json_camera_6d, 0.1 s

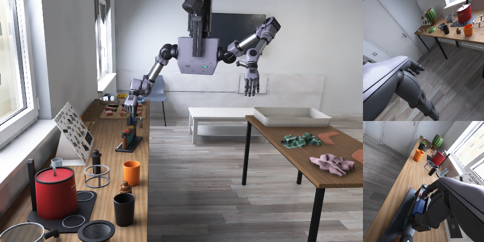R -312 -29 2070, -1 97 26, -18 25 -95, 22, tips 14 21 124, 23 72 125, 5 45 63, -12 43 55, -28 40 51. L 376 -165 1811, -3 96 28, 16 -27 95, 96, tips 15 12 123, 26 -105 124, 5 -106 125, -16 -106 122, -40 -102 103. Base. Camera 743, 3 -96 -28
{"right": {"position": [-0.312, -0.029, 2.070], "rotation": [0.983, 0.057, -0.176, -0.185, 0.250, -0.951], "gripper": 0.022, "thumb": [0.014, 0.021, 0.124], "index": [0.023, 0.072, 0.125], "middle": [0.005, 0.045, 0.063], "ring": [-0.012, 0.043, 0.055], "little": [-0.028, 0.040, 0.051]}, "left": {"position": [0.376, -0.165, 1.811], "rotation": [-0.986, -0.076, 0.149, 0.165, -0.271, 0.948], "gripper": 0.096, "thumb": [0.015, 0.012, 0.123], "index": [0.026, -0.105, 0.124], "middle": [0.005, -0.106, 0.125], "ring": [-0.016, -0.106, 0.122], "little": [-0.040, -0.102, 0.103]}, "base": [0.000, 0.000, 0.000]}

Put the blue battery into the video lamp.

{"right": {"position": [-0.311, -0.043, 2.067], "rotation": [0.982, 0.058, -0.180, -0.189, 0.249, -0.950], "gripper": 0.024, "thumb": [0.014, 0.019, 0.124], "index": [0.023, 0.073, 0.125], "middle": [0.005, 0.045, 0.063], "ring": [-0.012, 0.042, 0.056], "little": [-0.027, 0.039, 0.051]}, "left": {"position": [0.376, -0.165, 1.811], "rotation": [-0.986, -0.076, 0.149, 0.165, -0.271, 0.948], "gripper": 0.096, "thumb": [0.015, 0.012, 0.123], "index": [0.026, -0.105, 0.124], "middle": [0.005, -0.106, 0.125], "ring": [-0.016, -0.106, 0.122], "little": [-0.040, -0.102, 0.103]}, "base": [0.000, 0.000, 0.000]}
